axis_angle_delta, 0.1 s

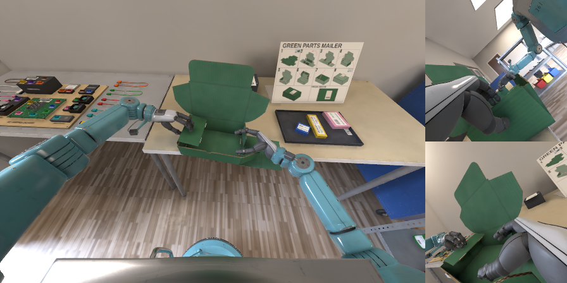R 500 -102 878, 5 98 -21, 99 -3 11, 71, tips 16 6 126, 21 89 126, 7 93 126. L 558 114 881, -5 -61 -79, 7 79 -61, 39, tips 16 -20 124, 21 -74 125, 4 -74 124. Base. Head 0 52. Camera 157 0 1317, 62 0 -79, 0 -100 0

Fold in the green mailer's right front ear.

right position: 0.1 0.0 -0.4; rotation: 0.29 0.95 0.13 1.5; gripper: 7.1; thumb: -0.1 0.1 0.0; index: 0.0 0.0 0.0; middle: -0.3 0.0 0.0
left position: 0.1 0.0 -0.1; rotation: -0.21 0.97 0.11 0.1; gripper: 3.8; thumb: 0.0 -0.2 0.0; index: 0.0 0.1 0.0
base: 0.0 0.0 0.0
